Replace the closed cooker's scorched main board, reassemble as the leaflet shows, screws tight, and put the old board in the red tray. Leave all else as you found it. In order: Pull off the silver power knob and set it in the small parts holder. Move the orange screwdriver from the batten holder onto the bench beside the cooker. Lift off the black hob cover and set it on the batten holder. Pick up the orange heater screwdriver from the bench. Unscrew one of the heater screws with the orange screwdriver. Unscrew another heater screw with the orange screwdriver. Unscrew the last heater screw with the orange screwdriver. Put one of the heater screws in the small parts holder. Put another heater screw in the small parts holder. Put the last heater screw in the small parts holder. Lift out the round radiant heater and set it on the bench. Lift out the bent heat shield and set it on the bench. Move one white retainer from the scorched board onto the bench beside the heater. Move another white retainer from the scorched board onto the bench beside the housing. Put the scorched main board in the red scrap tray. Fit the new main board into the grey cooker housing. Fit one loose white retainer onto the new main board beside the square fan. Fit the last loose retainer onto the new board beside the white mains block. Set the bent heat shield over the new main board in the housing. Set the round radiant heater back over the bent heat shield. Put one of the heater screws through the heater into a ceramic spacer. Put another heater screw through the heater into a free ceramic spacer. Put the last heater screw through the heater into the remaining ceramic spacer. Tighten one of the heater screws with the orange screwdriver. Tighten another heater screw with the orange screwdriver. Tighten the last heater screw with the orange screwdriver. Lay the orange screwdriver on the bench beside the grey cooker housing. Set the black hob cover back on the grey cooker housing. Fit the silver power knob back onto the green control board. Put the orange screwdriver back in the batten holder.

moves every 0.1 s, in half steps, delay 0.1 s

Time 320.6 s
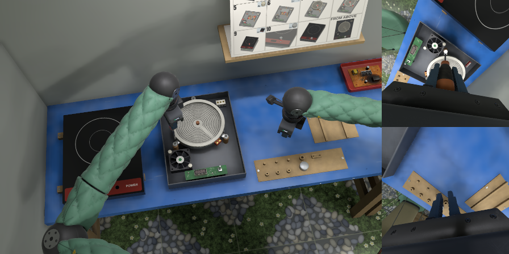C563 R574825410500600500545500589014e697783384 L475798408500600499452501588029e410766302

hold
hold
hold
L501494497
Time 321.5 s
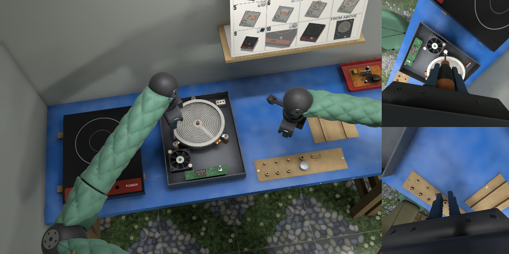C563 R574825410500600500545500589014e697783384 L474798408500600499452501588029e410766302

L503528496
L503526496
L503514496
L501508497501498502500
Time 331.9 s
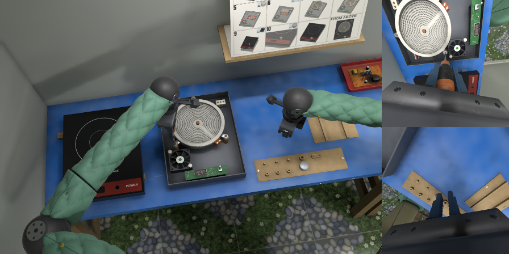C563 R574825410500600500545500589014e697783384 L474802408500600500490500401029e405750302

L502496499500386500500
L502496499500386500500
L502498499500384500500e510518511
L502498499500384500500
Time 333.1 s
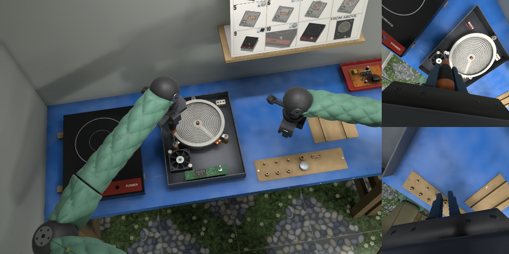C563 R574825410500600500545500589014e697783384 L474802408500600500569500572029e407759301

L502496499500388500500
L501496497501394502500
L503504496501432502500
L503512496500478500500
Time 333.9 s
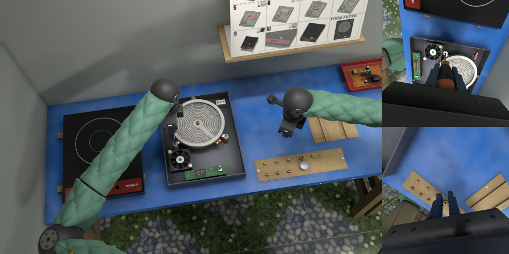C563 R574825410500600500545500589014e697783384 L474804408500600500497500600029e409764301

L502502499500612500500
L502502499500616500500
L504502498500616500500e498482510
L504502498500616500500
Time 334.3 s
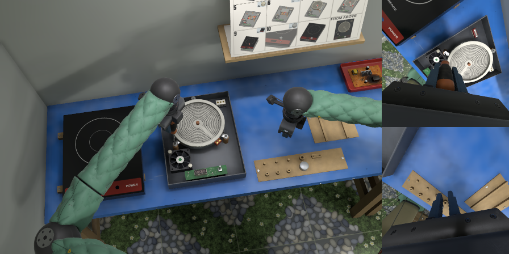C563 R574825410500600500545500589014e696783384 L474804408500600500566500575029e408760301

L504502498500618500500
L504502498500618500500
L504502498500616500500
L504502498500616500500e501486511
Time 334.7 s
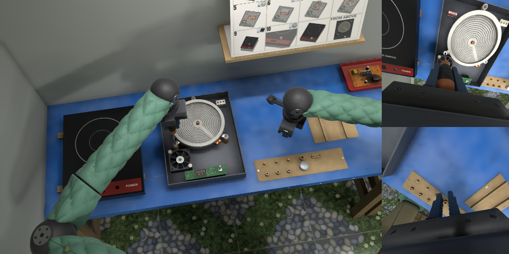C563 R574825410500600500545500589014e696783384 L474804408500600500600500502029e406757301

L503502496500616500500
L503502496500618500500
L503502496500616500500
L502502499500616500500e505490513
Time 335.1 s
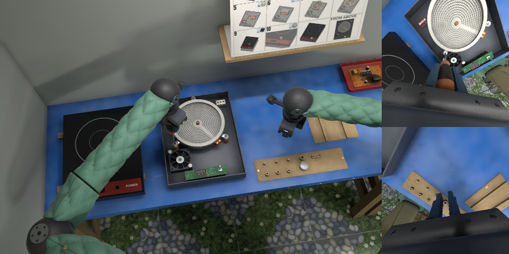C563 R574825410500600500545500589014e697783385 L474804408500600501569500428029e406753301

L502502499500616500500
L503502496500618500500
L503502496500616500500e504490512
L503502496500616500500
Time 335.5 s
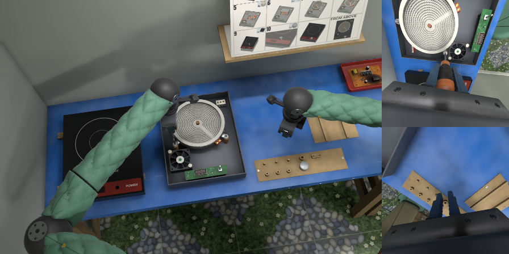C563 R574825410500600500545500589014e697783384 L474804408500600500493500400029e405750302

L503502496500614500500
L503502496500616500500
L502502499500618500500e505492513
L502502499500608500500
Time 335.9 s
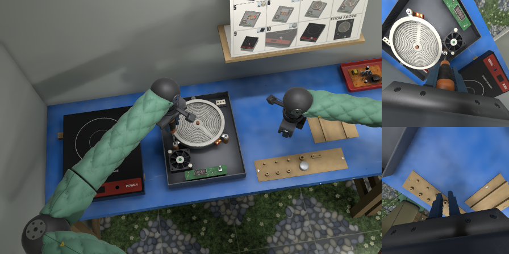C563 R574825410500600500545500589014e697783384 L474804408500600500422500438029e405748302

L502502499500570500500
hold
L503502496500506500500
hold
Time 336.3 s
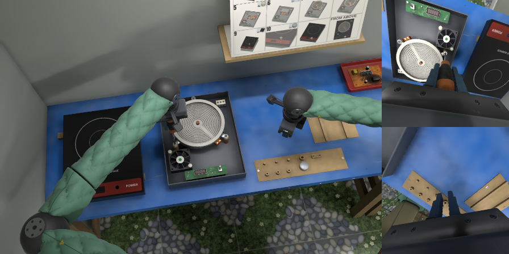C563 R574825410500600500545500589014e697783384 L474804408500600499401500484029e405746303

L503500496
L502494499
L502486499500498500500
L504484498500484500500
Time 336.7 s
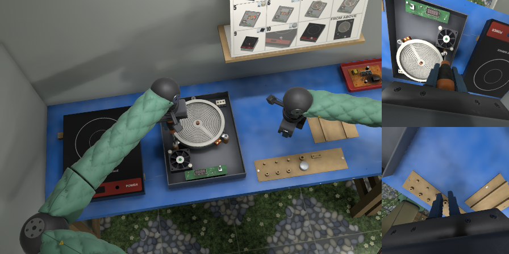C563 R574825410500600500545500589014e697783384 L474804408500600500401500484029e404746302

L503490496500462500500
L503496496500430500500e508510512
L502496499500404500500
L502496499500392500500
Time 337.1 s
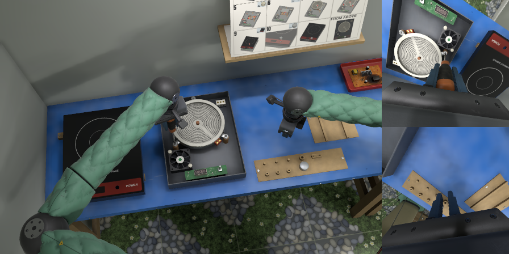C563 R574825410500600500545500589014e697783384 L474803408500600500410500457029e404746302

L504496498500386500500e507514510
L504498498501388502500
L502496499501386502500
L502496499500384500500e510516511
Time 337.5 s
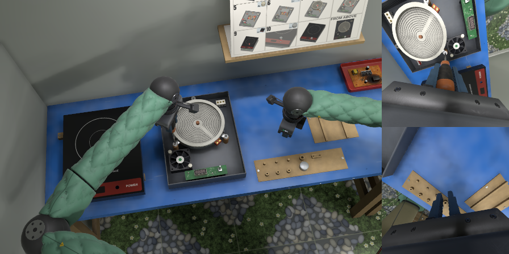C563 R574825410500600500545500589014e697783384 L474803408500600500468500405029e405748302

L502496499500386500500
L503496496500388500500
L503498496500386500500e510520511
L502496499500386500500
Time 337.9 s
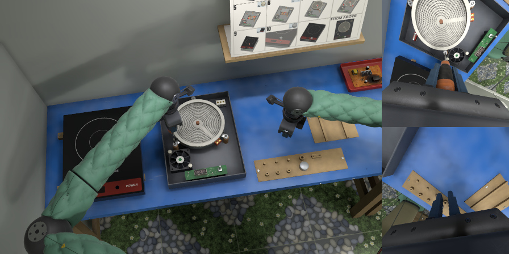C563 R574825410500600500545500589014e697783384 L474803408500600500548500413029e405751302

L502496499500386500500
L502496499500388500500e510516511
L504496498500388500500
L504496498500386500500
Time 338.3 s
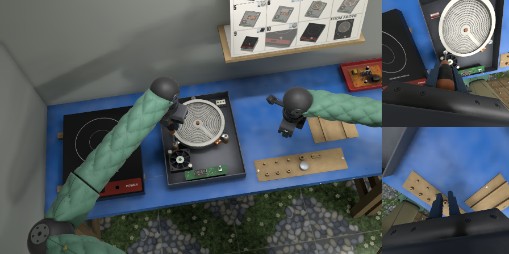C563 R574825410500600500545500589014e697783384 L474803408500600500597500477029e406754301

L503498496500384500500e510518511
L502496499500384500500
L502494499500388500500
L504496498500386500500
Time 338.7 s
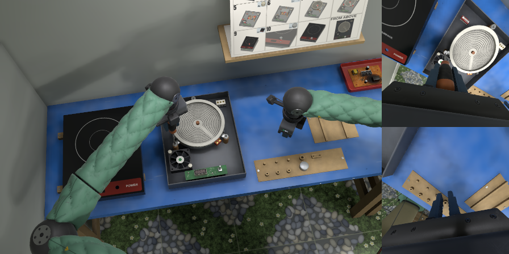C563 R574825410500600500545500589014e697783384 L474803408500600500583500556029e407757301

L503498496500386500500e512522510
L504498498501386502500
L502498499501394502500
L504504498500432500500
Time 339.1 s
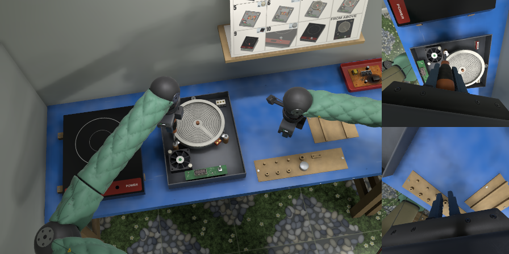C563 R574825410500600500545500589014e697783384 L474803408500600500515500599029e408761301

L501510497500476500500
L501508497500514500500
L504504498500538500500e503494510
L504502498500570500500
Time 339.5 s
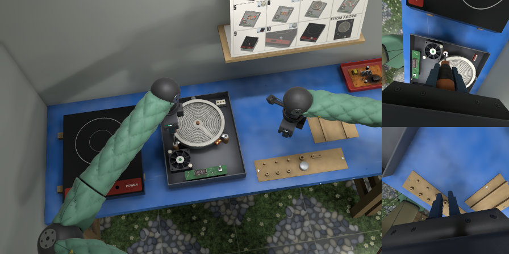C563 R574825410500600500545500589014e697783384 L474804408500600500489500599029e408764301

L502502499500600500500
L502502499500612500500
L502502499500614500500e501484511
L503502496500616500500
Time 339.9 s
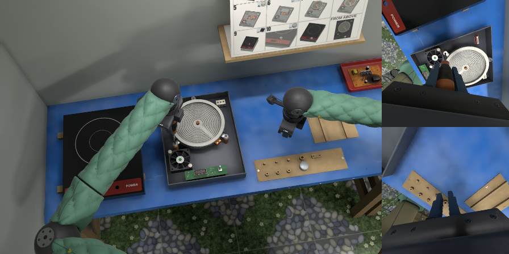C563 R574825410500600500545500589014e696783384 L474804408500600500550500587029e408760301

L503502496500618500500
L504502498500616500500
L502502499498614501500e502488513
L502502499500616500500
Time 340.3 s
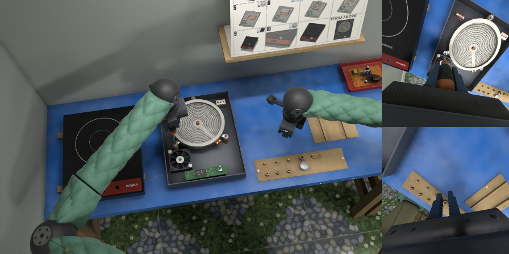C563 R574825410500600500545500589014e697783384 L474804408500600501597500522029e406757301

L504502498500616500500
L504502498500616500500e501486511
L503502496500618500500
L503502496500618500500
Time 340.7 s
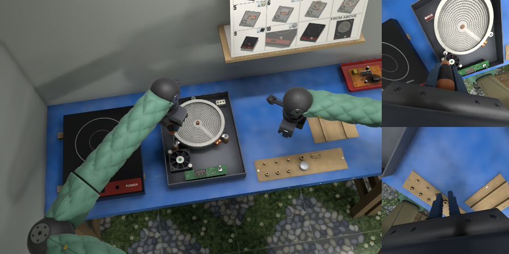C563 R574825410500600500545500589014e697783384 L474804408500600500583500444029e406753302

L503502496500616500500
L502502499500614500500
L502502499500616500500e504490512
L503502496500614500500
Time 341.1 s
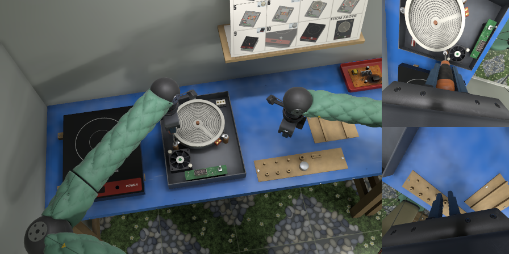C563 R574825410500600500545500589014e697783384 L474804408500600500513500401029e405751302

L503502496500618500500
L503502496500618500500e504492512
L501502497500616500500
L501502497500614500500
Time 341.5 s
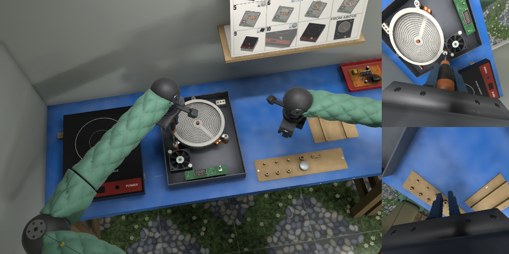C563 R574825410500600500545500589014e697783384 L474804408500600500436500423029e405747302

L504502498500606500500
L504502498500572500500
hold
hold
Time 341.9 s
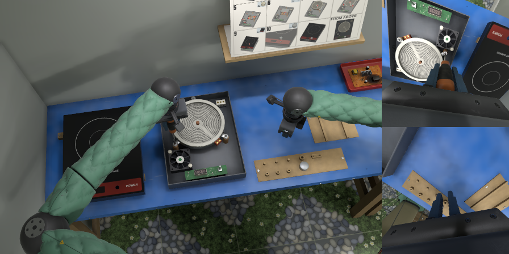C563 R574825410500600500545500589014e697783384 L474804408500600499402500482029e405746303

hold
L503494496
L503486496500498500500e503492510
L504484498500484500500
L504488498500462500500
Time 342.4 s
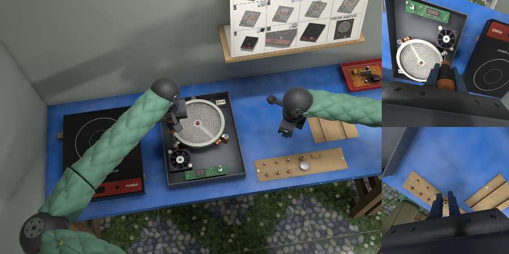C563 R574825410500600500545500589014e697783384 L474804408500600500401500483029e404745302

L504496498500430500500
L502496499500404500500
L502496499500390500500
L502496499500386500500e507512510
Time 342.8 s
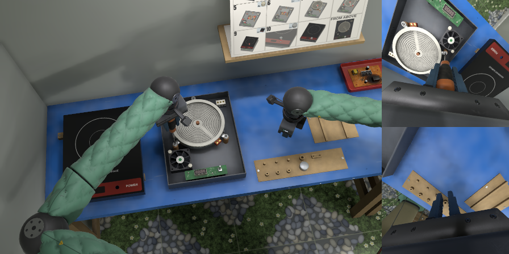C563 R574825410500600500545500589014e697783384 L474803408500600500419500441029e404746302

L502496499500388500500
L503498496498386501500
L503498496498384501500
L502496499501388502500e507512510
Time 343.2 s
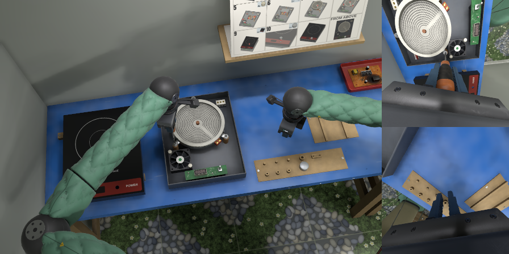C563 R574825410500600500545500589014e697783384 L474803408501600500489500401029e405749302

L502496499501386502500
L502496499500386500500
L504496498500386500500
L501496497500386500500e509516509
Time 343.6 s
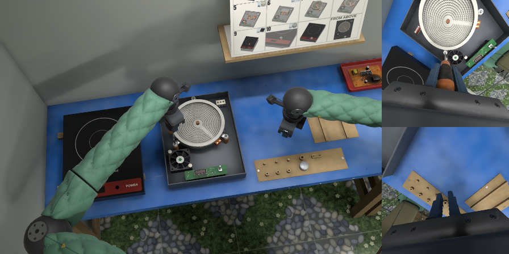C563 R574825410500600500545500589014e697783384 L474803408500600500566500424029e405751302

L503496496500388500500
L502496499500386500500
L504498498500386500500
L502496499500388500500e510516511
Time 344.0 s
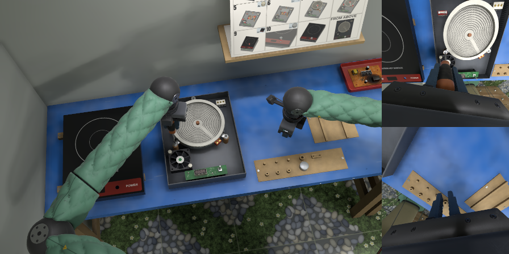C563 R574825410500600500545500589014e697783384 L474803408500600500600500498029e406754301

L504498498500386500500
L502494499500384500500
L504496498500388500500
L504496498501388502500e510518511
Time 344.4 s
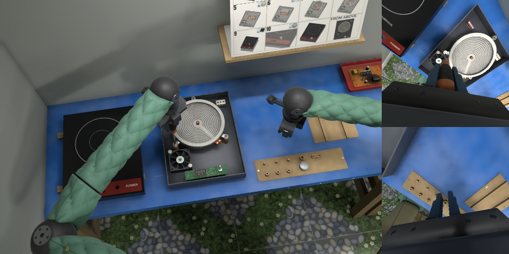C563 R574825410500600500545500589014e697783384 L474803408500600500569500572029e407758301

L504496498501386502500
L502498499500392500500
L501506497500432500500
L501512497500478500500
